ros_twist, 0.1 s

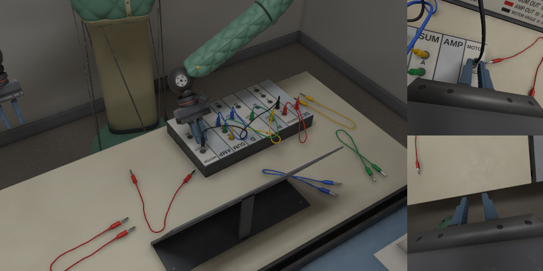R 685 -355 1033, 39 14 -91, 35 -94 0, 29. L 756 216 912, 55 20 -81, 35 -94 0, 13. Camera 1775 8 1938, -70 15 -70, 21 98 0

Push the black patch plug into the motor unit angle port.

right_twist: {linear: {x: 0.000, y: 0.000, z: 0.000}, angular: {x: 0.00, y: 0.00, z: 0.00}}
right_gripper: {position: 0.029}
left_twist: {linear: {x: 0.000, y: -0.001, z: -0.019}, angular: {x: 0.00, y: 0.00, z: 0.00}}
left_gripper: {position: 0.000}
